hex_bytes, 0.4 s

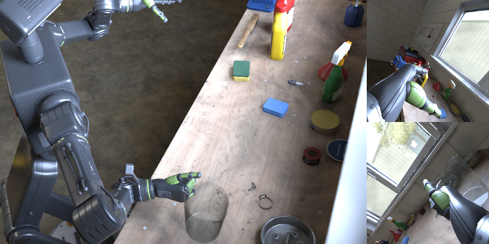R -25 1047 844, 72 -2 69, 69 -3 -72, 0, tips 65 95 80, 23 46 57, 5 44 53, -12 42 49, -29 43 59. L -89 821 1354, 86 37 -36, -45 20 -87, 96, tips 15 12 123, 21 -106 124, 4 -106 125, -13 -107 122, -28 -104 102. Camera 1202, -4 71 70, 100 6 0

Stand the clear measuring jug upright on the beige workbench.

62C8056E76F97D7764FFF8008008008008008008017F47E28027FC7F0800800800800800800800800800000800800800800800800800800800800800800800800800
